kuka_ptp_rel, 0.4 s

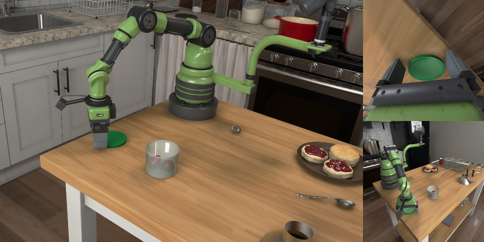R joints 10 70 72 -11 45 16, 389 -71 21, 0 0 -100, -61 -79 0, 94. Camera 1044 639 547, -75 -49 -44, -58 81 9

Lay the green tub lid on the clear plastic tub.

PTP_REL {A1 0.00, A2 0.58, A3 -0.21, A4 0.12, A5 -0.43, A6 0.12}
